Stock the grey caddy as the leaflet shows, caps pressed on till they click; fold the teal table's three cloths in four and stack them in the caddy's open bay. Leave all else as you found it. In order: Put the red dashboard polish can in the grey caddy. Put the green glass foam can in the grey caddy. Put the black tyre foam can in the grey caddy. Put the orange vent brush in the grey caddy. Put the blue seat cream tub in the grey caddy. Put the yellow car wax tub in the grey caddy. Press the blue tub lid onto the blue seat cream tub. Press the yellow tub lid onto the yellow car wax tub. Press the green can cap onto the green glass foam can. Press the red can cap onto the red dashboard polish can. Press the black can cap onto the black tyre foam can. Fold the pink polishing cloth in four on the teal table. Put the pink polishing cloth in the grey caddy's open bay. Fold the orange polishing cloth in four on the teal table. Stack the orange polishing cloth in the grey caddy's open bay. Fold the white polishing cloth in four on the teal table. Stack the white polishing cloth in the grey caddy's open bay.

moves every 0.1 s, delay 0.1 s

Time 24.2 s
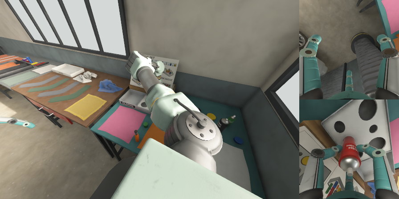C543 R516640421500600500401500488038t500473646i525514646m478513646e489551363 L382584286500600500549500587142t500582647i571459647m429459647e389534216 E440542

R500512499t501522490
R500514499t501522490
R500513499t501522490
R501510499t501522490
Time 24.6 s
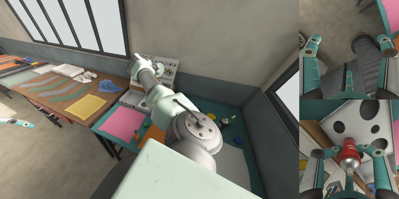C543 R516644421500600500401500488038t500473646i525514646m478513646e490554363 L382584286500600500549500587142t500582647i571459647m429459647e389534216 E440542

R501507499t501522490
R501504498t501522490
R500501498t501522490
Rt501522490
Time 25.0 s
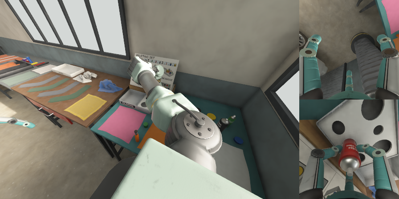C543 R516648422500600500401500488038t500473646i525514646m478513646e490557364 L382584286500600500549500587142t500582647i571459647m429459647e389534216 E440542

Rt501522490
Rt501522490
Rt501522490
Rt501517494i477484488m518492492
R501499498t500506498i492494497m506497498
Rt500499500i501500500m499500500
Rt500498500i502501500m499501500
Rt500497500i502501500m498502500
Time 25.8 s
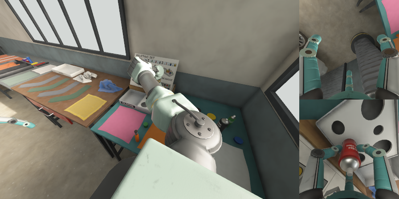C543 R516648422500600500401500488041t500472646i526515647m477514646e490557364 L382584286500600500549500587142t500582647i571459647m429459647e389534216 E440542

Rt500496500i503502500m497502500
Rt500489500i509505500m488507500
Rt500491500m490506500
hold
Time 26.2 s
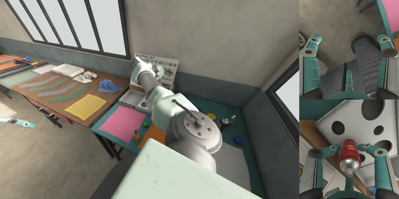C543 R516648422500600500401500488052t500465646i530517647m472517647e490557364 L382584286500600500549500587142t500582647i571459647m429459647e389534216 E440542

Rt500498500i502501500m497501500
R500498499
hold
hold
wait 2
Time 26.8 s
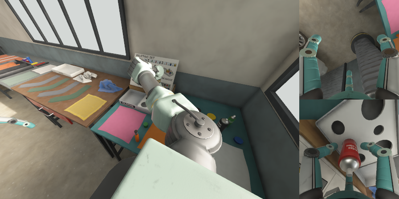C543 R516648422500600500401500488065t500459646i535520647m465520647e490557364 L382584286500600500549500587142t500582647i571459647m429459647e389534216 E440542

hold
R501487498e501492500
R500474498
R500456498
R501444497
R508439495
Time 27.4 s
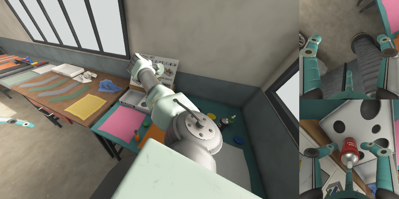C543 R516642422500600500401500488065t500459646i535520647m465520647e490552363 L382584286500600500549500587142t500582647i571459647m429459647e389533216 E440542

R517442490
R533457484500502500500
R546474478500504500500e517472500
R556488474500505500500
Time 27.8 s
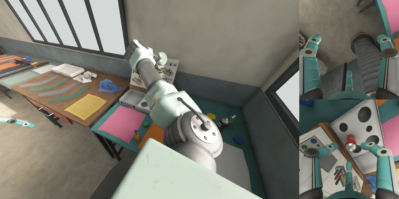C543 R519626421500600500401500488065t500459646i535520647m465520647e490538361 L382584286500600500549500587142t500582647i571459647m429459647e389533216 E440542

R560495472500505500500
R560497472500505500500
R560497471499505499500
R560497471500505499500
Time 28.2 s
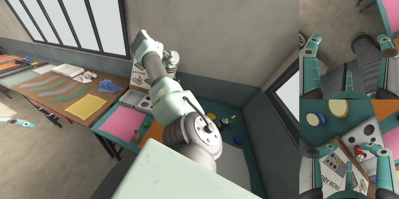C543 R538622412500600500400500494065t500459646i535520647m465520647e498532363 L382584286500600500549500587142t500582647i571459647m429459647e389533216 E440542

R560497471500505499500e535492506
R560498471500505500500
R560498471500505500500
R561498471500505500500
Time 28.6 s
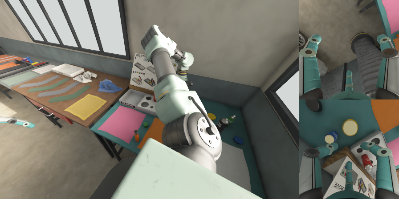C543 R558621403500600500400500500065t500459646i535520647m465520647e510528364 L382584286500600500549500587142t500582647i571459647m429459647e389534216 E440542

R560498471500505500500
R560498472500505500500
R560498472500505500500
R560498472500504500500
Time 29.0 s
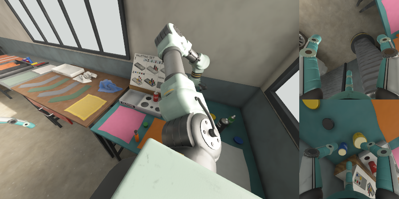C543 R577621394500600500400500505065t500459646i535520647m465520647e523528366 L382584286500600500549500587142t500582647i571459647m429459647e388534216 E440542

R560498471500504499500
R560498471500504499500
R560498471500505499500e544511496
R560497472500505500500
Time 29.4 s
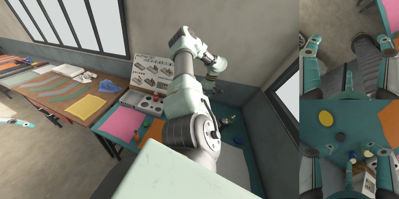C543 R596621386500600500401500510065t500459646i535520647m465520647e537530365 L382584286500600500549500587142t500582647i571459647m429459647e388534216 E440542

R560498472500505500500
R560498471500505500500
R560499471500505500500
R560500471500504500500
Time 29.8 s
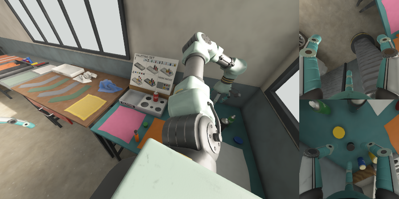C543 R616620377500600500401500516065t500459646i535520647m465520647e553535364 L382584286500600500549500587142t500582647i571459647m429459647e388534216 E440542

R560501471
R560503470
R557507471
R546516476
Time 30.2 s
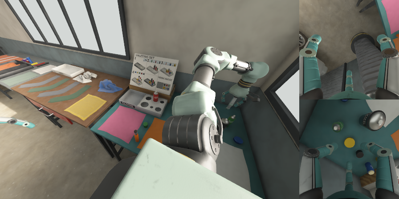C543 R635621368500600500402500519065t500459646i535520647m465520647e568548360 L381584286500600500549500587142t500582647i571459647m429459647e388534216 E440542

R532524482
R518526489501500499500
R508522494
R502513498
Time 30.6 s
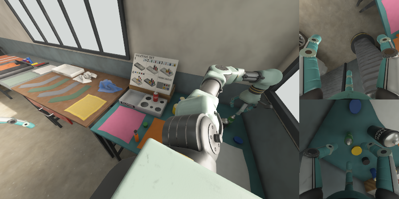C543 R647628362500600499402500519065t500459646i535520647m465520647e578563353 L381584286500600500549500587142t500582647i571459647m429459647e388534216 E440542

R500506499
hold
hold
hold
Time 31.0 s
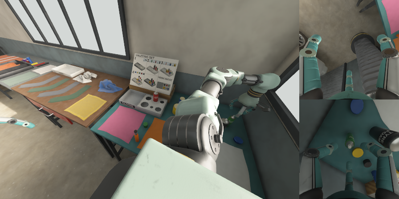C543 R648631362500600500402500519065t500459646i535520647m465520647e579564353 L381584286500600500549500587142t500582647i571459647m429459647e388534216 E440542

hold
R500505498t500504500i496498500m504498500
R500512498i495498500
R500522499t500504500i495497500m504498500
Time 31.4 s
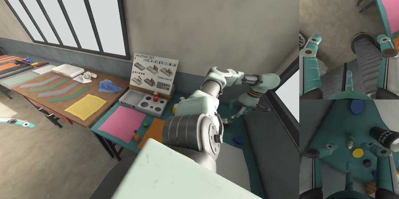C543 R648632362500600500402500519064t500460646i535520647m465520647e579564353 L381584286500600500549500587142t500582647i571459647m429459647e388534216 E440542

R500529499t500504500i496497500m504498500
R500533499i496498499m504498499
R500534499t500509498i489494496m511493496
R501531499t500502500i497498500m502498500
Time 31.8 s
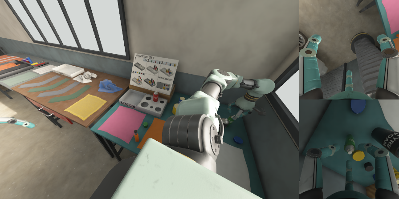C543 R648639362500600500402500519054t500465646i530517647m470518647e580567352 L381584286500600500549500587142t500582647i571459647m429459647e388534216 E440542

R500527499t500505499i493496499m507496499
R500521498t500497501i505503502m496503502
R500515499
hold
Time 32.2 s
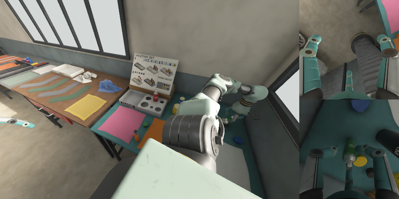C543 R648650362500600500402500519040t500470646i523513646m476514645e582572350 L381584286500600500549500587142t500582647i571459647m429459647e388534216 E440542

hold
hold
Rm499500500
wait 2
Rt500504500i495497500m504498500
hold
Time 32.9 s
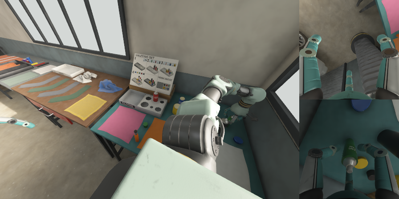C543 R648652362500600500402500519050t500467646i528516647m472516646e582573350 L381584286500600500549500587142t500582647i571459647m429459647e388534216 E440542

Rt500504500m504498500
Rt500504500i495497500m504498500
Rt500504500i495497500m504498500
Rt500504500i495497500m504497500
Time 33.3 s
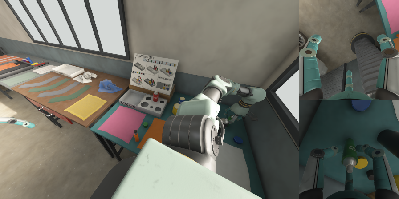C543 R648652362500600500402500519039t500472646i523513647m476514646e582573350 L381584286500600500549500587142t500582647i571459647m429459647e388534216 E440542

Rt500504500i495497500m504497500
Rt500499500i500500499m504497500
Rt500504499i493496497m505497498
Rt500513494i482490490m516491491
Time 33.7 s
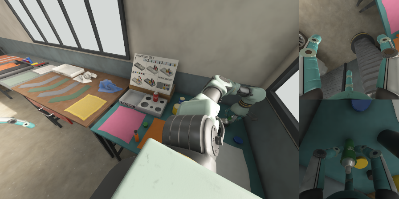C543 R648652362500600500402500519032t500475647i520512647m479512647e582573350 L381584286500600500549500587142t500582647i571459647m429459647e388534216 E440542

Rt500518492i478487487m520489488
Ri479488488m519489489
Ri480488489
hold
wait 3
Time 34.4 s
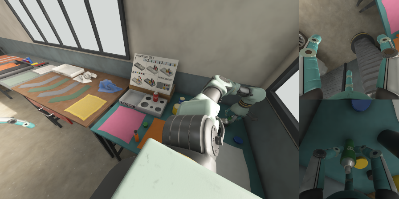C543 R648652362500600500402500519029t500476646i518511646m481511646e582573350 L381584286500600500549500587142t500582647i571459647m429459647e388534216 E440542

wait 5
R500488498i481487489
R500476498
R500459499
R500448498
R498441499t500519491i478486487m521488488
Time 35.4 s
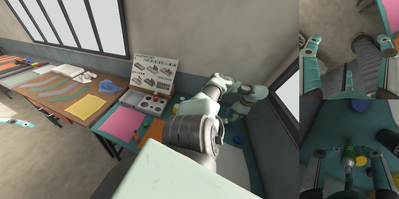C543 R648649362501600500402500519029t500476646i519511646m481511646e581570351 L381584286500600500549500587142t500582647i571459647m429459647e388534216 E440542

R494441501t500521490i475484485m523486486
R482450507t500523488i473483482m526485483
R468462514
R455477519
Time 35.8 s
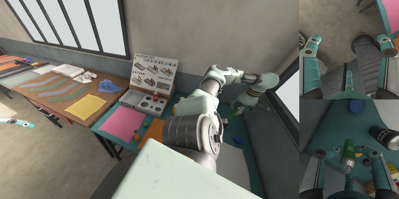C543 R647631362501600500402501519028t500476646i518510646m481511646e577561355 L381584286500600500549500587142t500582647i571459647m429459647e388534216 E440542

R448488522
R445496523
R444499523
R445500523
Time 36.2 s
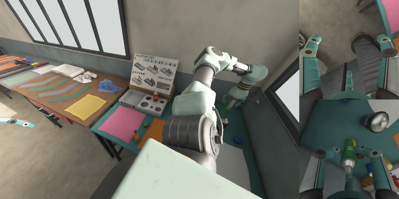C543 R633624369501600500402501519028t500477646i518511646m481511646e564544361 L381584286500600500549500587142t500582647i571459647m429459647e388534216 E440542

R445500523
R445500524e462475506
R444499524
R444499524
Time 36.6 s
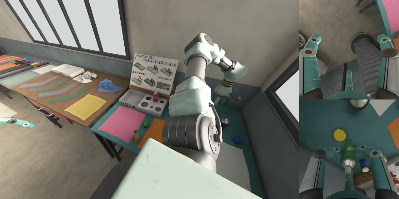C543 R613624378501600500402501519028t500477646i518511646m481511646e552534363 L382584286500600500549500587142t500582647i571459647m429459647e388534216 E440542

R445499523
R445500523
R445500523i474482482m525484483
R445500523
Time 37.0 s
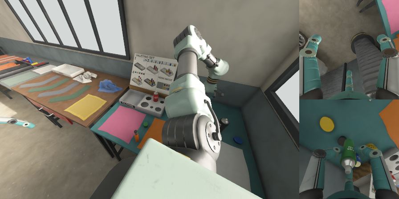C543 R595625386501600500402501519028t500477646i518511646m481511646e539529365 L382584286500600500549500587142t500582647i571459647m429459647e388534216 E440542

R445499523
R445499523
R445499523
R445499523e460504499
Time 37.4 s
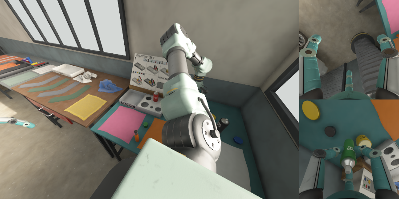C543 R577625394501600500402501519028t500477646i518510646m481511645e525528365 L382584286500600500549500587142t500582647i571459647m429459647e388534216 E440542

R445499523e461505498
R445499523
R445499523
R445499524
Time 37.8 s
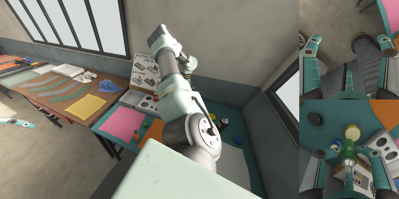C543 R559625402501600500402501519028t500477646i518510646m481511645e512528365 L382584286500600500549500587142t500582647i571459647m429459647e388534216 E440542

R446501523
R448507523
R452515522500500501500
R462523519e483529502
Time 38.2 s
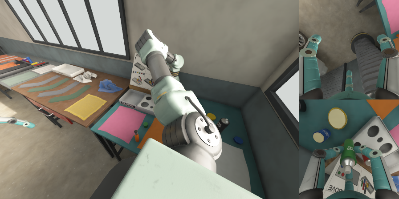C543 R541626410501600500402501519028t500477646i518510646m481511645e501533364 L382584286500600500549500587142t500582647i571459647m429459647e389534216 E440542

R473528514e491530504
R485527508e496526504
R494522503e499522504
R499512500e500513502
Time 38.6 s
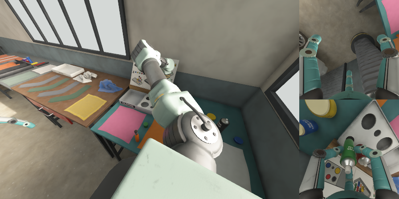C543 R531635415500600499402500519028t500477646i518510646m481511645e496542364 L382584286500600500549500587142t500582647i571459647m429459647e389534216 E440542

Re500507501
R500500498
R500498498
hold
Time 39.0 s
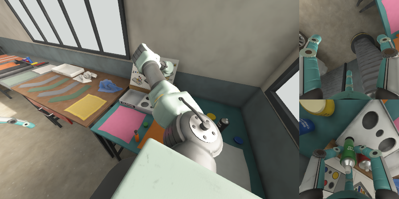C543 R530639416500600500402500519028t500477646i518510646m481511645e496544365 L382584286500600500550500587142t500582647i571459647m429459647e389534216 E440542

Ri474481483m525483484
R500499498
R500501497
R499503496
R500504497
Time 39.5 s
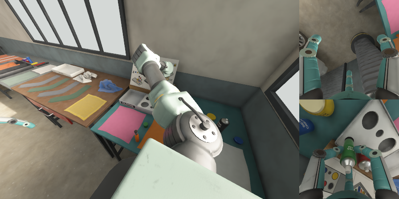C543 R530640416500600500402500519028t500476646i519510646m481511645e496545365 L382584286500600500549500587142t500582647i571459647m429459647e389534216 E440542

R500505497
R501506498
R501506498
R500506498
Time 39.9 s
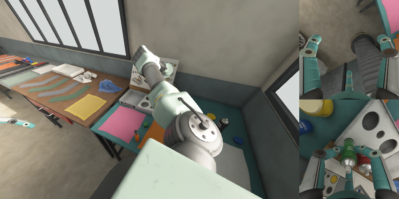C543 R530642415500600500402500519028t500476646i519510646m481511645e496546365 L382584286500600500549500587142t500582647i571459647m429459647e389534216 E440542

R500504498
hold
hold
hold
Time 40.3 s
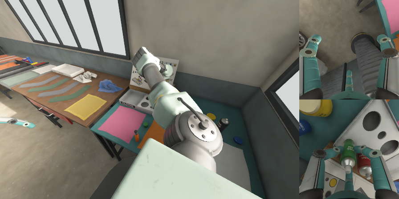C543 R530644415500600500402500519028t500476646i519510646m481511645e496548365 L382584286500600500549500587142t500582647i571459647m429459647e389534216 E440542

R500501499
R500505499
R500510499
R501513499
R501514499
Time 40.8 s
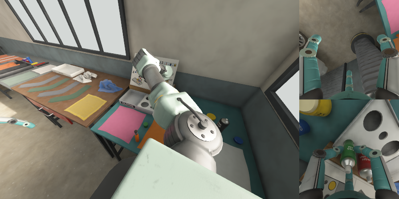C543 R530646415500600500402500519028t500476646i519510646m481511645e496549366 L382584286500600500549500587142t500582647i571459647m429459647e389534216 E440542

R500513498
R500509499
R500506498
hold
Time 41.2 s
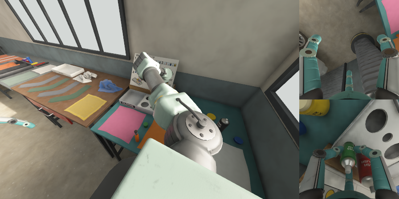C543 R530651416500600500402500519028t500476646i519510646m481511645e497553366 L382584286500600500549500587142t500582647i571459647m429459647e389534216 E440542

R500500498m524483484
hold
hold
Rt500512495i486490493m513491493
Rt500501500i500500501m501500500
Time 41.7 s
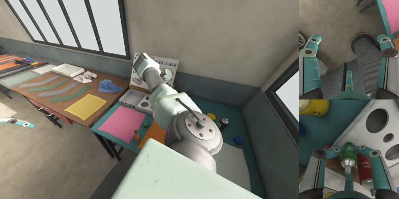C543 R530652416500600500402500519028t500476646i518510646m481510645e497554366 L382584286500600500549500587142t500582647i571459647m429459647e389534216 E440542

Rt500499500i501501500m499501500
Rt500498500i502501500m498501500
Rt500497499i503501499m497501499
Rt500492500i509505499m492504500
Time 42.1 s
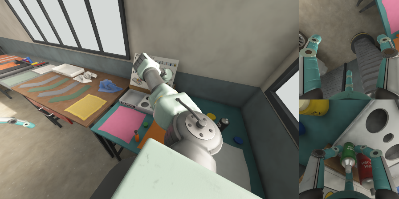C543 R530652416500600500402500519034t500473646i521512647m479512646e497554366 L382584286500600500549500587142t500582647i571459647m429459647e389534216 E440542

Rm492505501
Rt500496501i506504500
hold
hold
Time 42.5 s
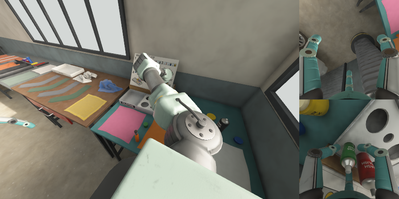C543 R530652416500600500402500519051t500467647i529516646m471517647e497554366 L382584286500600500549500587142t500582647i571459647m429459647e389534216 E440542

hold
Rt500499500
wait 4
R500487498t500492500i508505500m493504500
R500474498t500491500m492505500
R500457499e496470495
R501445498e496462493
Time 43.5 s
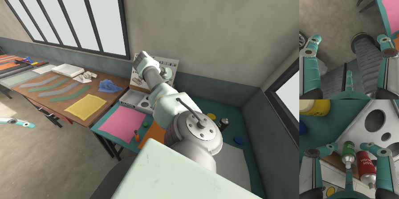C543 R530648415500600500402500519066t500458647i535520646m465520647e497552366 L382584286500600500549500587142t500582647i571459647m429459647e389534216 E440542

R504438495e497458492
R510438490e498458490
R521450482500497500500e505461492
R533465474500493500500e514465494
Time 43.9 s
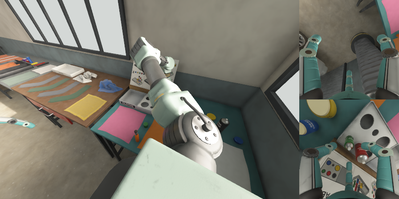C543 R531629414500600500402500519070t500457647i537521646m463521647e496538364 L382584286500600500549500587142t500582647i571459647m429459647e389534216 E440542

R543480467500490500500e522469496
R549488463500489500500e527473498
R552492460500489499500e531475498
R552493459500489499500
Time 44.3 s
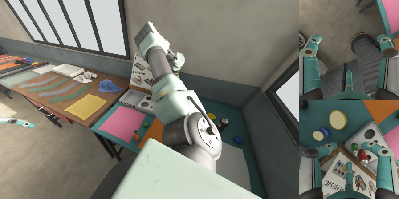C543 R545622405500600500400500509070t500457647i537521646m463521647e502526362 L382584286500600500549500587142t500582647i571459647m429459647e389534216 E440542

R552494458499490499500
R551494459499490500500
R551494459499490500500
R552494459500489500500
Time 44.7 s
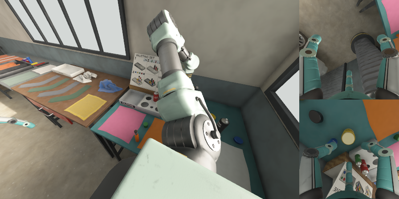C543 R561620392500600500400500497070t500457647i537521646m463521647e514518361 L382584286500600500549500587142t500582647i571459647m429459647e388534216 E440542

R552494459500489500500
R552494459500489500500e545486491
R552494459500490500500e545488490
R552493459500490499500e545490489
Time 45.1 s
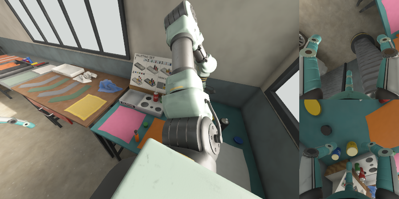C543 R578619379500600500401500485070t500457647i537521646m463521647e529513359 L382584286500600500549500587142t500582647i571459647m429459647e388534216 E440542

R552494458500490499500e539497492
R552494458499489499500e531507498
R551494459500489500500e524517504
R551495460500489500500e521525509
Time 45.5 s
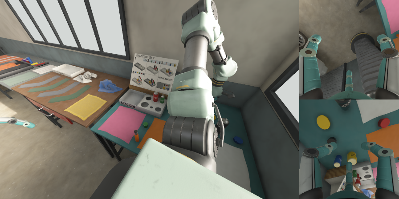C543 R595617366500600500404500474070t500457647i537521646m463521647e543511356 L382584286500600500549500587142t500582647i571459647m429459647e388534216 E440542

R549497462500491500500e522530510
R547502464500493499500e524533510
R542508468500495499500e525535508
R537512471e524537507
